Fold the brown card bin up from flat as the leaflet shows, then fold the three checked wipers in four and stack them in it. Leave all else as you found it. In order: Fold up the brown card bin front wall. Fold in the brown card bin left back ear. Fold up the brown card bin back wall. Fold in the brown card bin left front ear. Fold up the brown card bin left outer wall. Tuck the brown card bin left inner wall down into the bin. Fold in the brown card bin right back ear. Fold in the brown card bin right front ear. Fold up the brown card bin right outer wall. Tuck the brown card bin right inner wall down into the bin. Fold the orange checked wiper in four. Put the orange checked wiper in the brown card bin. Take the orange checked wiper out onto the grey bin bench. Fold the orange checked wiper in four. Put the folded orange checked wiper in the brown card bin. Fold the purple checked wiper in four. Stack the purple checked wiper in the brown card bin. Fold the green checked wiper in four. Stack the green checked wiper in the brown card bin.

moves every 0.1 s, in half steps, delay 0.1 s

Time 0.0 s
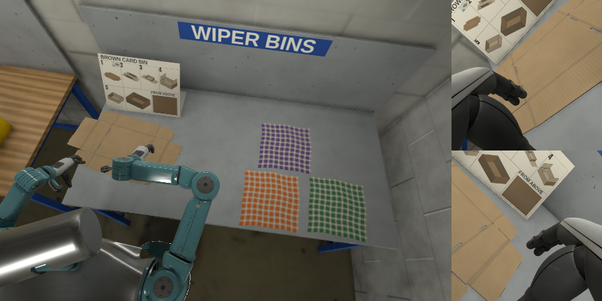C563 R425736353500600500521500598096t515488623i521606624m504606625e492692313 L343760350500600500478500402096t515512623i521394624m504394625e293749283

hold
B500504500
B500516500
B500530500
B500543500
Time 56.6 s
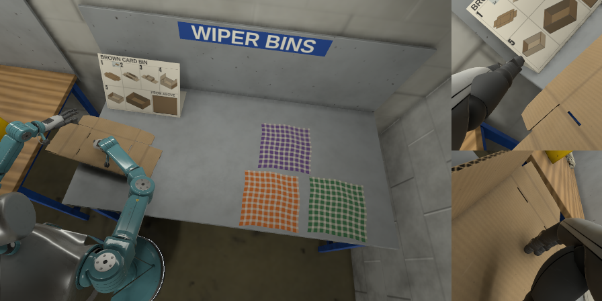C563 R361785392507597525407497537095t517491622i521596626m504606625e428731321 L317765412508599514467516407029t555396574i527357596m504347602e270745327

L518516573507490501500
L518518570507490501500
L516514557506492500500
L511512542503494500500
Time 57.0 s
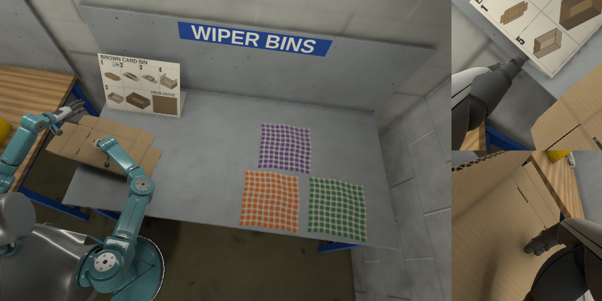C563 R361785392507597525407497537095t517491622i521596626m504606625e428731321 L321768428506598518473519406029t555396574i527357596m504347602e281744334

L504508522
hold
hold
hold
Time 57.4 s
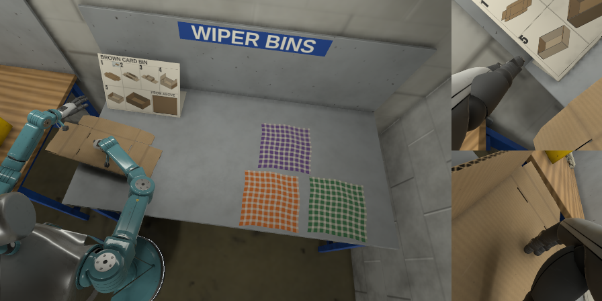C563 R361785392507597525407497537095t517491622i521596626m504606625e428731321 L322769432505598519475520405029t555396574i527357596m504347602e283743336

hold
hold
Ri502494501
L499502501
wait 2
Ri502496501
hold
Lt501500500i500503503m500500501
Ri502495501 Lt503502501i499518513m500510509
Lt504503502i497541515m501535518
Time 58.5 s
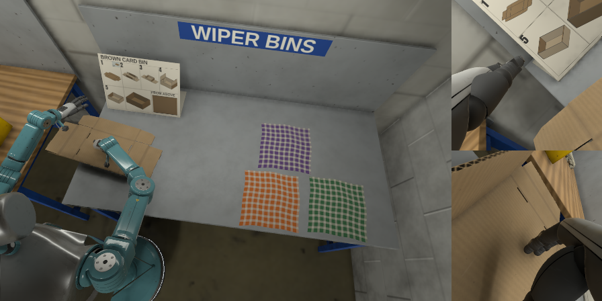C563 R361785392507597525407497537095t517491622i521596626m504606625e428731321 L322769432505598520475520405029t556396574i527358598m504346602e283743336

Ri502496501 Lt505504503i497548508m501557513
Lt506505503i498542498m501553502
Lt503503502i499523495m500534495
Rt502501500i502497500 Lt501502502
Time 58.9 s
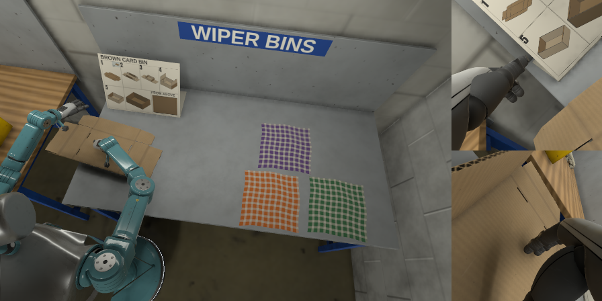C563 R361785392507597525407497537095t517491622i521596627m504606625e428731321 L322769432505598520475520405000t562401578i523411609m505405616e283743336

Lt502503502i500506497m500507496
Ri502498500
hold
Ri501497501
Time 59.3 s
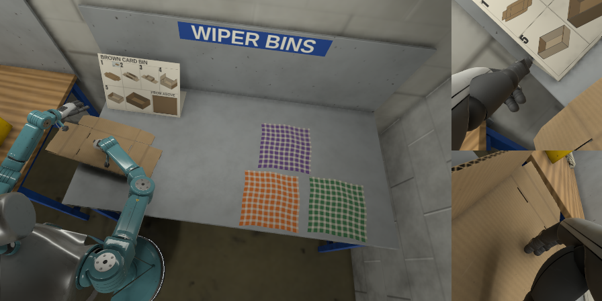C563 R361785392507597525407497537095t517491622i521597626m504606625e428731321 L322769432505598520475520405000t564404580i523419605m505416611e283743336

Ri501496501
hold
hold
Ri502496501
hold
hold
Ri502495501
hold
hold
hold
Ri502496501
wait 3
Ri502497500
hold
Ri502498500
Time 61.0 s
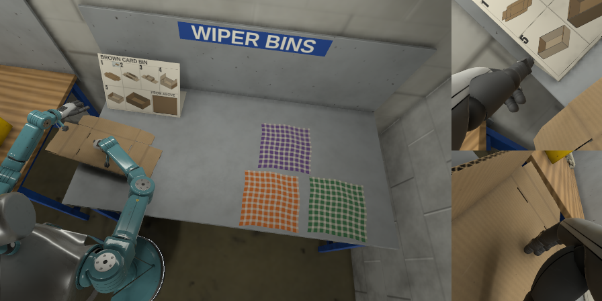C563 R361785392507597525407497537095t517491622i521597626m504606625e428731320 L322769432505598520475520405000t564404580i523420605m505416611e283743336

hold
Ri502497501
Ri502496501
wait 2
Ri502495501 L502504504
L508514515
L514526529
L522542541503500500500
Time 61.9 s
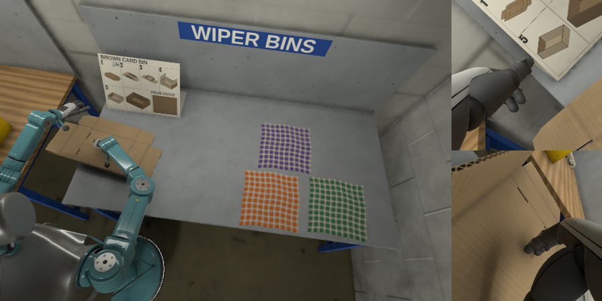C563 R361785392507597525407497537095t517491622i521596626m504606625e428731320 L323771434505598519475520405000t564404580i523420605m505416611e286742337

L525554547
Ri502494501 L520558534
L512558519
L506560508
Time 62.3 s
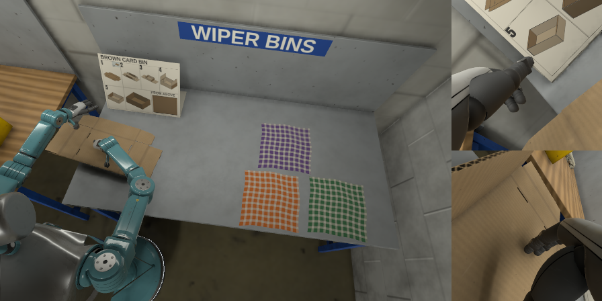C563 R361785392507597525407497537095t517491622i521596626m504606625e428731321 L327782442505598520475521405000t564404580i523420605m505416611e296740341

L504560501
L500552497500498500500
L498540496
L498528493
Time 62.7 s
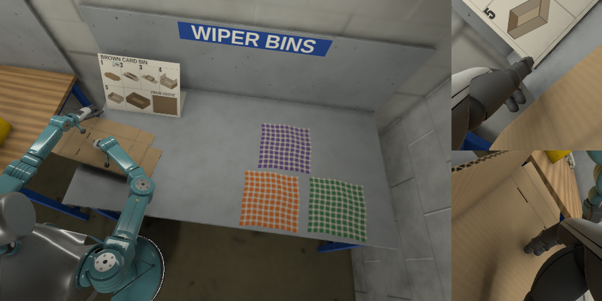C563 R361785392507597525407497537095t517491622i521596626m504606625e428731320 L328794442505598520476521405000t564404580i523420605m505416611e300741341

L498518487
L495508479
L493504475
L495496479
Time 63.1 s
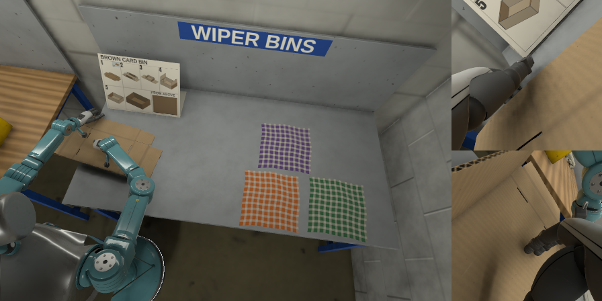C563 R361785392507597525407497537095t517491622i521596626m504606625e428731320 L327797438505598521476521405000t564404580i523420605m505416611e296746337

L498490490
L500480494
L501474496
L504470496
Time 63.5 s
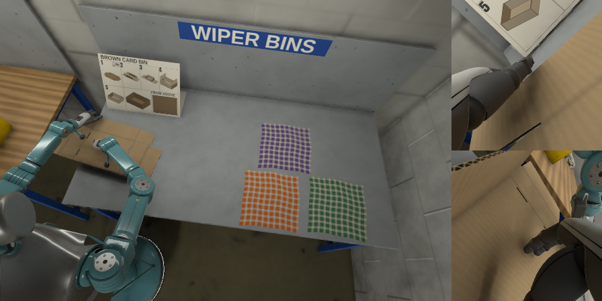C563 R361785392507597525407497537095t517491622i521596626m504606625e428731320 L327794436505598520476521405000t564404580i523419605m505416611e293747335

Ri501494501 L507470495501502499500
L512474495501510499500
L520480496500518500500
L530486497499526501500
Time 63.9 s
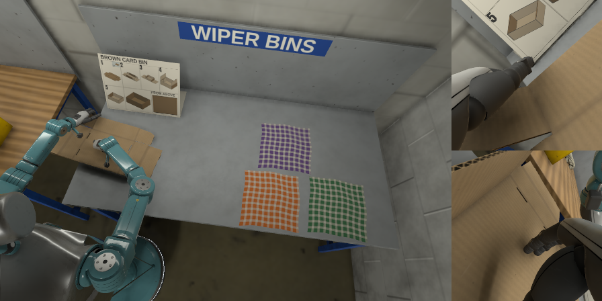C563 R361785392507597525407497536095t518491622i521595626m504606625e428731320 L328789435506598520472521406000t564404580i523419605m505416611e292746336

R503514497 L541490496500530500500
Rt498498501 L546492493500534500500
R503514500t497496501i500502500 L545494492499536501500i501502499
Ri500504500 L539494492497536500500
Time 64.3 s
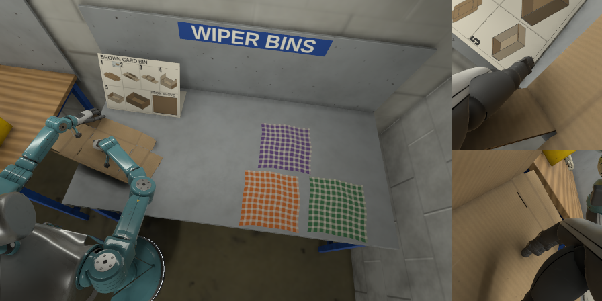C563 R361785392506597525407496536091t518491622i522588627m504606625e429731320 L336787434508598517453519414000t564404580i522418605m505416611e294742339

R503514500t498498500i499505500 L532492491499534499500
R503512500i499505499 L522486488501524499500i502503499
Ri499505499 L515480484
L506478481
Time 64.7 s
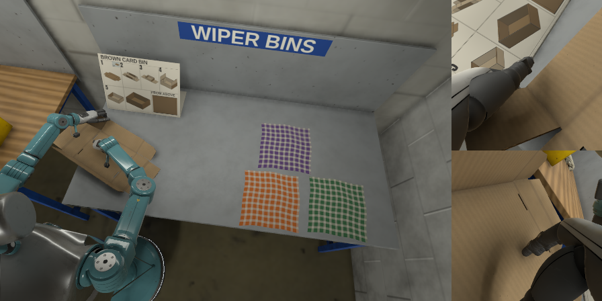C563 R361785392506597525407496536096t516488623i521592627m504606625e429731320 L341785431511598514437517424000t564404580i523419605m505416611e295741340

Ri499502500 L500476482
L496478480
Ri499500500 L495482479
R503510500i500501500 L493486478500502500500
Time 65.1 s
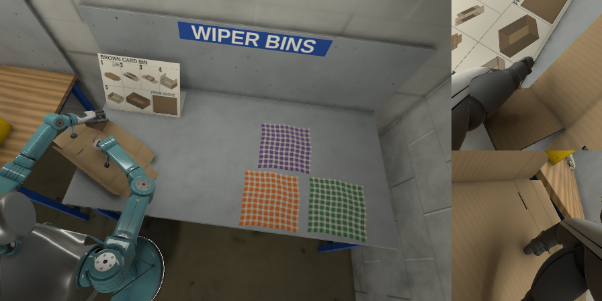C563 R361785392506597525407497536096t515488623i520595627m504606625e429731320 L341781428511598514437518424000t564404580i523420605m505416611e290743338

Ri500502499 L493488475
R503512500 L493490475
R501512501 L493494475
Ri501501500 L492496476i500499500
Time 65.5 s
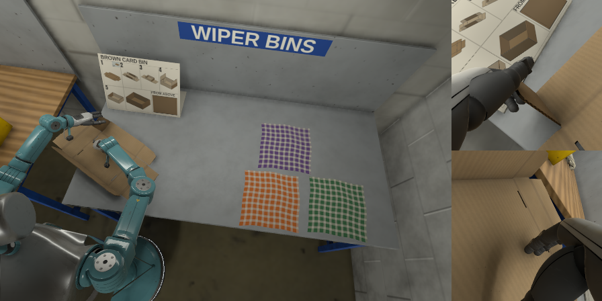C563 R361785392506597525407497536096t515488623i520597626m504606625e429731320 L340778422511598514437518425000t564404580i524421604m505416611e285745335

L492498476
Ri501500500 L492500476
L492504476
Ri500499500 L492504482i499499501
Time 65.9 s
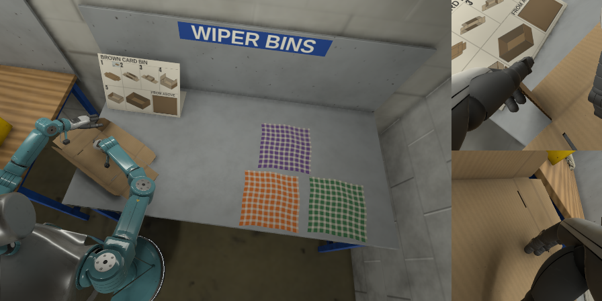C563 R361785392506597525407497536096t515488623i521597626m504606625e429731320 L338778417511598514437518425000t564404580i524420604m505416611e281747331

L495504488
Ri500498501
hold
Rt499501500i501497501
